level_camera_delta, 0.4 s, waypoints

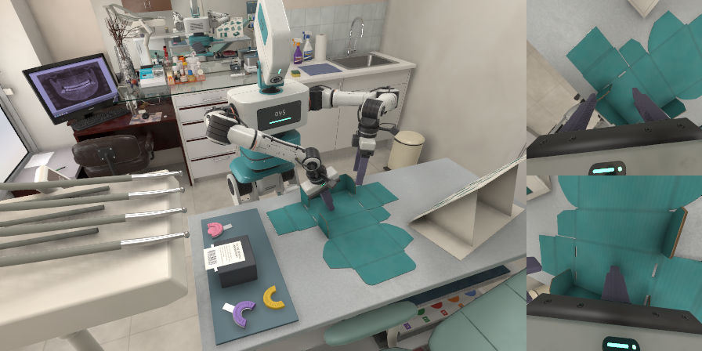R 227 726 805, 36 93 12, -88 38 -30, 0. L 334 623 866, -4 100 -4, -20 -4 -98, 85. Base. Camera 742, -3 58 82, 100 4 0

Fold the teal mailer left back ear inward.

R499509499500500501500 L546502447497560499500 B500500500
